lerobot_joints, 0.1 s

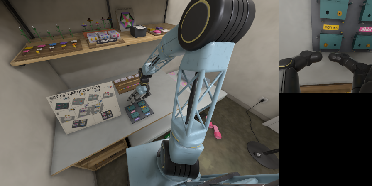R joints 18 19 24 125 -4 39 -98, 557 45 833, -3 9 -100, -27 96 9, 14, tips 0 -20 158, 30 125 157, 0 17 160, -30 123 158. Torso joints 344. Base. Camera 18 186 1496, 67 -15 -72, -22 -98 0
{"j1.pos": 18.2, "j2.pos": 18.7, "j3.pos": 23.6, "j4.pos": 125.1, "j5.pos": -3.8, "j6.pos": 38.8, "j7.pos": -98.3, "grip.pos": 9, "thumb_x.pos": 0.0, "thumb_y.pos": -19.9, "thumb_z.pos": 157.7, "index_x.pos": 30.3, "index_y.pos": 124.6, "index_z.pos": 156.7, "middle_x.pos": 0.0, "middle_y.pos": 17.4, "middle_z.pos": 159.7, "ring_x.pos": -30.3, "ring_y.pos": 123.3, "ring_z.pos": 158.3, "t1.pos": 343.9, "forward.pos": 0.0, "left.pos": 0.0, "turn_left.pos": 0.0}

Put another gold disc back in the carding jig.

{"j1.pos": 16.1, "j2.pos": 22.1, "j3.pos": 22.5, "j4.pos": 119.2, "j5.pos": -5.2, "j6.pos": 40.9, "j7.pos": -96.7, "grip.pos": 9, "thumb_x.pos": 0.0, "thumb_y.pos": -20.0, "thumb_z.pos": 157.7, "index_x.pos": 30.3, "index_y.pos": 124.4, "index_z.pos": 156.8, "middle_x.pos": 0.0, "middle_y.pos": 17.0, "middle_z.pos": 159.7, "ring_x.pos": -30.3, "ring_y.pos": 124.9, "ring_z.pos": 156.8, "t1.pos": 344.6, "forward.pos": 0.1, "left.pos": 0.0, "turn_left.pos": 0.0}
